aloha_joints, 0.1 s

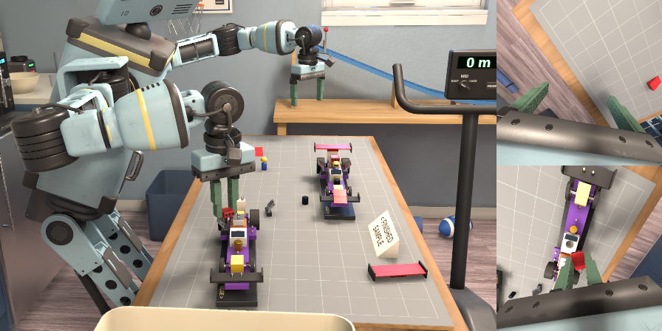R joints 115 101 -83 114 93 -99 77, 324 -545 114, 0 0 -100, -90 -44 0, 21. L joints 125 35 -96 72 -82 94 -17, 604 260 142, 0 0 -100, -80 -59 0, 110. Torso joints 437. Base. Camera 334 -1452 528, 4 94 -34, 100 -4 -1
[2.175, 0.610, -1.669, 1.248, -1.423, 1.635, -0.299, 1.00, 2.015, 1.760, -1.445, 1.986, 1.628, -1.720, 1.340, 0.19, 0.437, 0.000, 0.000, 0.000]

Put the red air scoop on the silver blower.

[2.174, 0.610, -1.669, 1.248, -1.423, 1.635, -0.299, 1.00, 1.996, 1.701, -1.415, 1.981, 1.644, -1.734, 1.701, 0.00, 0.437, 0.000, 0.000, 0.000]
